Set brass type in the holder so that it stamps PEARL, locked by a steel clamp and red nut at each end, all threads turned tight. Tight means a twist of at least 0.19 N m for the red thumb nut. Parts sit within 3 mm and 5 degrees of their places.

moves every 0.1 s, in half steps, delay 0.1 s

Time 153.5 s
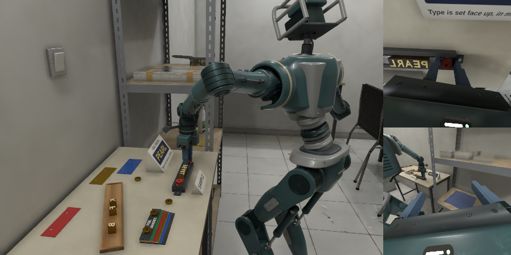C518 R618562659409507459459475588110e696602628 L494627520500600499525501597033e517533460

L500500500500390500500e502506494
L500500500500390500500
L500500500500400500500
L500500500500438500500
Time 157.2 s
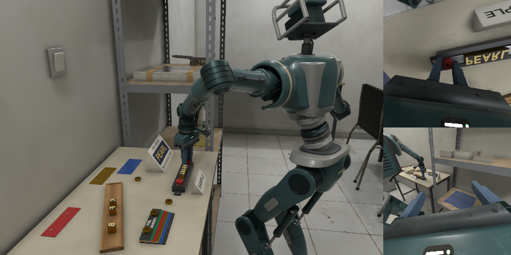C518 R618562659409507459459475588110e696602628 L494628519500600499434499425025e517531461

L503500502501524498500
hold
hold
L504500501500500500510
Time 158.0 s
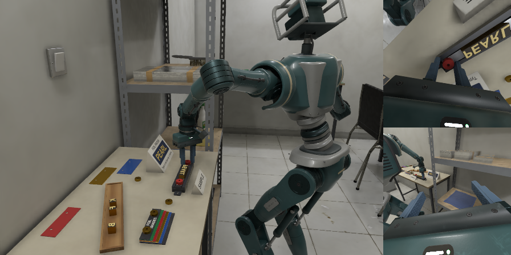C518 R618562659409507459459475588110e696602628 L495628520500600499415500447034e517531461

L498500499501456498500
L500500500500418500500
L500500500500400500500
L500500500500398500500
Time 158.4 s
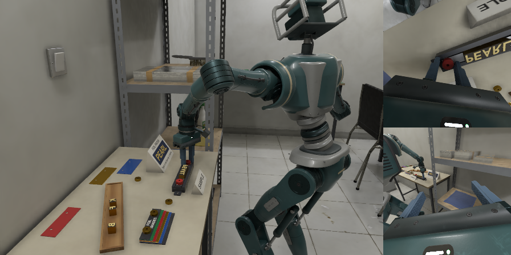C518 R618562659409507459459475588110e696602628 L494628520501600500437500422034e517531461

L500500500498396499500
L500500500500398500500e501508498
L500500500500398500500
L500500500500398500500
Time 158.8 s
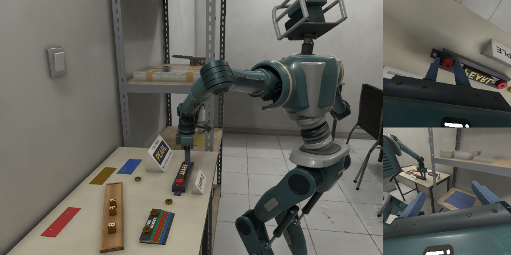C518 R618562659409507459459475588110e696602628 L494628520500600499511499401034e517532461

L500500500500398500500
L500500500500398500500
L500500500500396500500
L500500500500396500500
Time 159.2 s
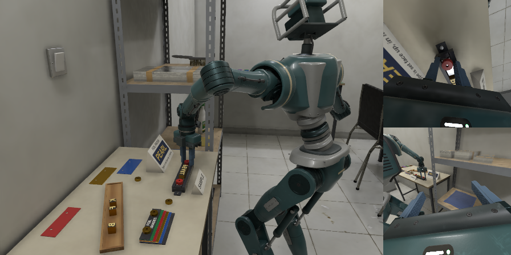C518 R618562659409507459459475588110e696602628 L494628520501600499578499437034e517532461

L502500501500398500500
L500500500500396500500e503506492
L500500500500398500500
L500500500500398500500
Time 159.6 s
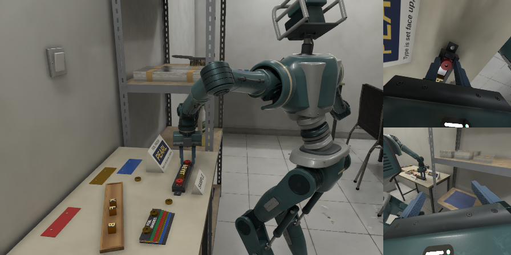C518 R618562659409507459459475588110e696602628 L494628520501600499599499511034e517533460

L500500500500396500500
L500500500500396500500
L500500500500398500500
L500500500500398500500
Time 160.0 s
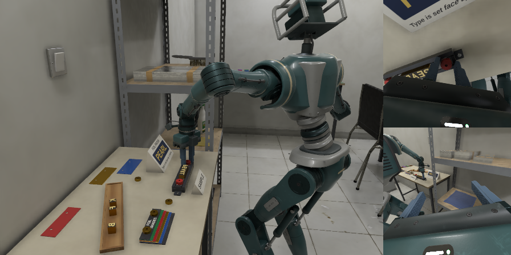C518 R618562659409507459459475588110e696602628 L494628520501600499562500578034e517533460

L500500500500398500500
L500500500500398500500
L500500500500396500500
L500500500500396500500e502508497
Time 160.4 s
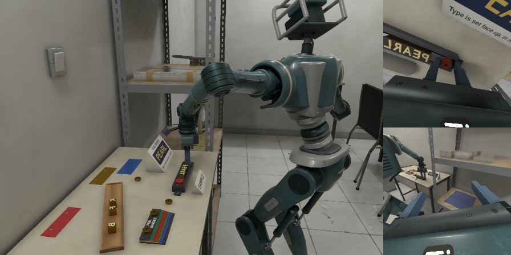C518 R618562659409507459459475588110e696602628 L494628520501600500489500599034e517533460

L500500500500398500500
L500500500500404500500
L500500500500440500500
L500500500500480500500
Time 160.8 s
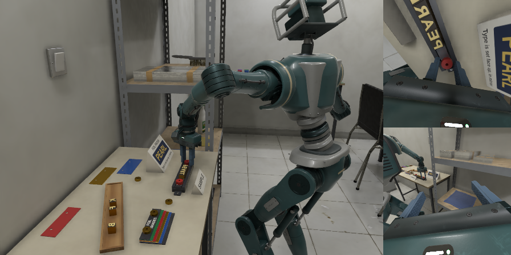C518 R618562659409507459459475588110e696602628 L494628520500600500423501564034e518534460

hold
hold
L500500500500500500479
hold
